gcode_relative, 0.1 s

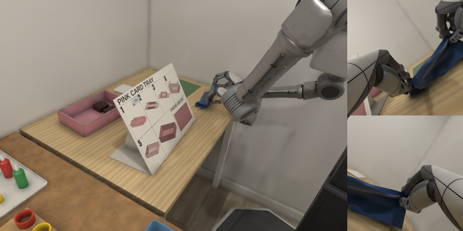R 635 -243 74, 77 24 -59, 57 18 80, 0, tips 18 44 133, 24 58 135, 7 60 135, -11 54 131. L 550 -86 51, 66 10 -75, -74 -12 -67, 0, tips 17 -42 134, 26 -55 136, 6 -55 135, -12 -51 132. Base. Camera -43 835 630, 57 -62 -54, -70 -71 7

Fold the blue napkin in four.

T1 G91 G1 X-0.8 Y-0.7 Z4.9 A0.3 B-2.1 C0.0 S0.0
T2 G91 G1 X-2.6 Y-1.0 Z-0.5
